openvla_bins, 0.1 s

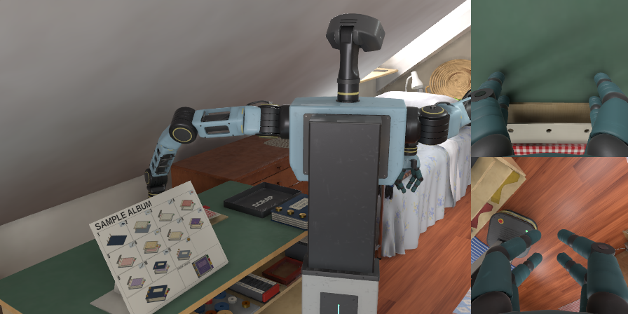R 644 115 1991, 3 96 29, 98 -8 18, 20, tips 19 -18 131, 19 18 131, -19 18 131, -19 -18 131. L -293 285 1969, -2 97 24, -75 -17 64, 112, tips 19 66 131, 19 -66 131, -19 -67 131, -19 67 131. Base. Camera 850, -3 -96 -29

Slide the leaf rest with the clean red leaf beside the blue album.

128 128 128 128 128 128 46 128 128 128 128 128 128 128 128 128 128 128 128 133 126 133 128 126 127 255 128 128 128 128 128 128 128 128 128 128 128 128 128 128 128
